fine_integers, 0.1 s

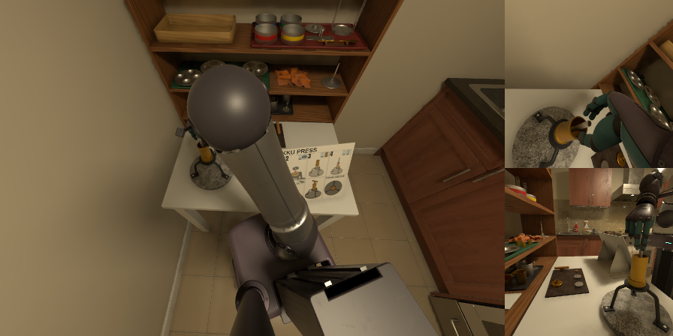R 543 200 270, -1 0 -100, 88 47 -1, 31, tips 15 24 125, 24 70 126, 7 70 125, -10 41 65, -21 39 60. Base. Camera 7 134 835, 49 -16 -85, -31 -95 0
54257,19954,27048,-16164,-26892,114,3100,1467,2405,12482,2368,7020,12596,660,6989,12528,-986,4058,6548,-2136,3889,5975,0,0,0

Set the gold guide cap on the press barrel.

54801,19183,29773,-16168,-26901,97,7170,1476,308,12474,2366,8979,12582,655,9049,12516,-989,4051,6503,-2093,3894,5935,1,3,0
